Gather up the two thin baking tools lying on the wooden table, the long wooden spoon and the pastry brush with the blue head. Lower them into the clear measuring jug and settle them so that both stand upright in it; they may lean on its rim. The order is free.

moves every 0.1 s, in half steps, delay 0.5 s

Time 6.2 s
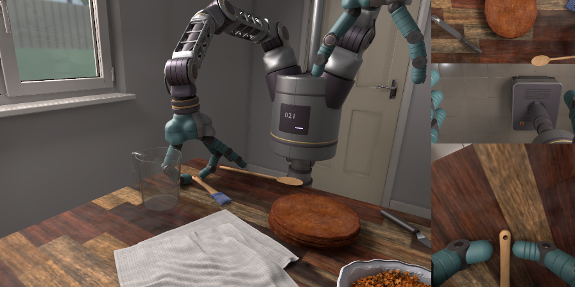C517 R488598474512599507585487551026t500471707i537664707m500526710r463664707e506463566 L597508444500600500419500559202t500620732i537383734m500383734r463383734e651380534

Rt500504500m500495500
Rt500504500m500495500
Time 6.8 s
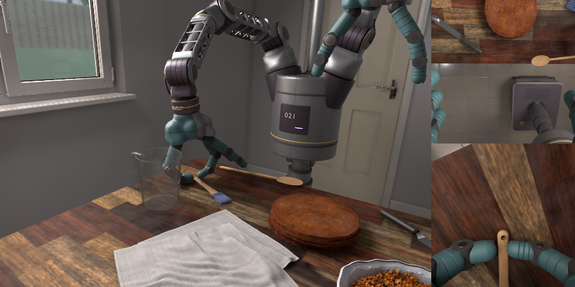C517 R488598474512599507585486551013t500476707i537664707m500517710r463664707e506463566 L597508444500600500419500559202t500620732i537383734m500383734r463383734e652380534

Rt500507496i500490508m500487492r500490508
Rt500509496i500490508m500486492r500490508
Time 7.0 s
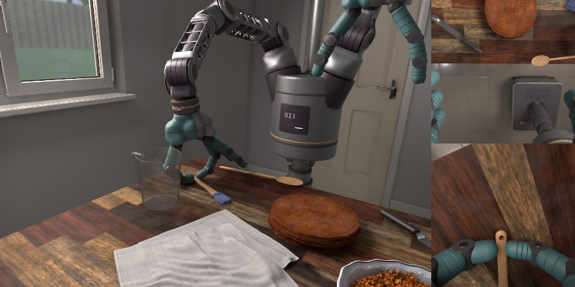C517 R488598474512599507585486551009t500478708i537664707m500515711r463664707e506463566 L597508444500600500419500559202t500620732i537383734m500383734r463383734e652380534

Ri500490507r500490507
Ri500489507r500489507
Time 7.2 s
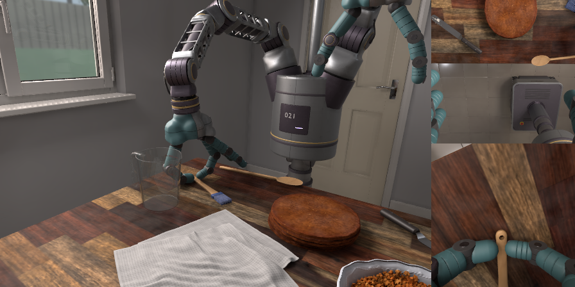C517 R488598474512599507585486551009t500478708i537664707m500515712r463664707e506463566 L597508444500600500419500559202t500620732i537383734m500383734r463383734e652380534

Ri500489507r500489507
Ri500489506r500489506
